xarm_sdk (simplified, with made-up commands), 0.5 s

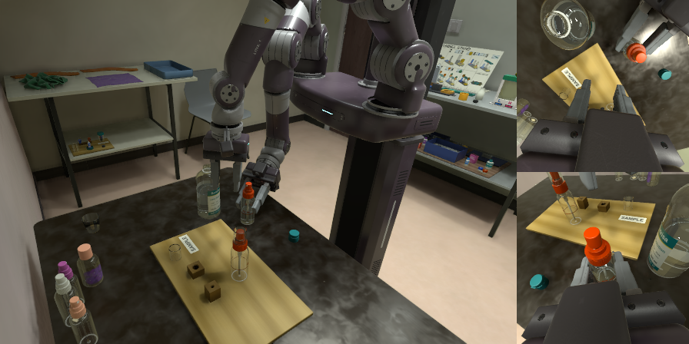R 388 97 55, 68 59 -43, 66 -75 1, 36. L 455 122 149, 1 0 -100, -86 51 -1, 38. Base. Camera 673 730 537, -39 -79 -48, -91 42 4
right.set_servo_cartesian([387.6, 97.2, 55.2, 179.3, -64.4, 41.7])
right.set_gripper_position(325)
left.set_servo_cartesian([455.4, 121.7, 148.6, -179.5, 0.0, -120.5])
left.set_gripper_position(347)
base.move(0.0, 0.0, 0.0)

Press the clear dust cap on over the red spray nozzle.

right.set_servo_cartesian([388.4, 97.7, 54.4, 179.1, -64.4, 41.9])
right.set_gripper_position(258)
left.set_servo_cartesian([569.6, 160.5, 84.8, -179.5, 0.4, -113.8])
base.move(-0.1, 0.2, 0.0)
